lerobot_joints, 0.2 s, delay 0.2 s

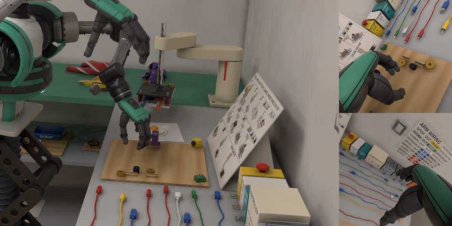R joints 13 99 35 94 98 -95 9, 393 -472 456, 0 0 -100, 100 0 0, 96, tips 15 -12 123, 21 106 124, 4 106 125, -13 107 122, -28 104 102. L joints 99 32 -109 125 -134 63 -101, 394 -23 86, 0 1 -100, -88 47 0, 39, tips 15 -20 124, 24 -74 125, 6 -74 125, -10 -41 66, -21 -39 59. Torso joints 293. Base. Camera 566 -1638 713, -4 95 -31, 99 7 8
{"right_j1.pos": 12.6, "right_j2.pos": 98.5, "right_j3.pos": 34.9, "right_j4.pos": 93.9, "right_j5.pos": 97.8, "right_j6.pos": -95.1, "right_j7.pos": 8.7, "right_grip.pos": 100, "right_thumb_x.pos": 15.0, "right_thumb_y.pos": -12.0, "right_thumb_z.pos": 123.1, "right_index_x.pos": 21.1, "right_index_y.pos": 105.7, "right_index_z.pos": 124.2, "right_middle_x.pos": 4.0, "right_middle_y.pos": 106.2, "right_middle_z.pos": 125.3, "right_ring_x.pos": -12.5, "right_ring_y.pos": 106.7, "right_ring_z.pos": 121.6, "right_little_x.pos": -28.2, "right_little_y.pos": 104.4, "right_little_z.pos": 102.2, "left_j1.pos": 99.2, "left_j2.pos": 32.0, "left_j3.pos": -109.4, "left_j4.pos": 124.6, "left_j5.pos": -134.2, "left_j6.pos": 62.6, "left_j7.pos": -101.1, "left_grip.pos": 41, "left_thumb_x.pos": 15.3, "left_thumb_y.pos": -19.9, "left_thumb_z.pos": 124.0, "left_index_x.pos": 24.1, "left_index_y.pos": -74.2, "left_index_z.pos": 125.3, "left_middle_x.pos": 6.1, "left_middle_y.pos": -74.2, "left_middle_z.pos": 125.4, "left_ring_x.pos": -9.7, "left_ring_y.pos": -40.5, "left_ring_z.pos": 66.4, "left_little_x.pos": -21.4, "left_little_y.pos": -39.3, "left_little_z.pos": 59.3, "t1.pos": 292.9, "forward.pos": 0.0, "left.pos": 0.0, "turn_left.pos": 0.0}

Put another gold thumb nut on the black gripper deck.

{"right_j1.pos": 12.6, "right_j2.pos": 98.5, "right_j3.pos": 34.9, "right_j4.pos": 93.9, "right_j5.pos": 97.8, "right_j6.pos": -95.1, "right_j7.pos": 8.8, "right_grip.pos": 100, "right_thumb_x.pos": 14.9, "right_thumb_y.pos": -11.9, "right_thumb_z.pos": 123.1, "right_index_x.pos": 21.1, "right_index_y.pos": 105.6, "right_index_z.pos": 124.3, "right_middle_x.pos": 3.9, "right_middle_y.pos": 106.2, "right_middle_z.pos": 125.3, "right_ring_x.pos": -12.6, "right_ring_y.pos": 106.7, "right_ring_z.pos": 121.6, "right_little_x.pos": -28.2, "right_little_y.pos": 104.3, "right_little_z.pos": 102.2, "left_j1.pos": 96.5, "left_j2.pos": 21.9, "left_j3.pos": -109.6, "left_j4.pos": 117.2, "left_j5.pos": -133.1, "left_j6.pos": 53.6, "left_j7.pos": -111.3, "left_grip.pos": 41, "left_thumb_x.pos": 14.5, "left_thumb_y.pos": -20.1, "left_thumb_z.pos": 124.0, "left_index_x.pos": 24.1, "left_index_y.pos": -74.3, "left_index_z.pos": 125.3, "left_middle_x.pos": 6.1, "left_middle_y.pos": -74.3, "left_middle_z.pos": 125.4, "left_ring_x.pos": -9.8, "left_ring_y.pos": -40.7, "left_ring_z.pos": 66.4, "left_little_x.pos": -21.0, "left_little_y.pos": -39.5, "left_little_z.pos": 58.5, "t1.pos": 292.8, "forward.pos": -0.1, "left.pos": 0.1, "turn_left.pos": 0.0}
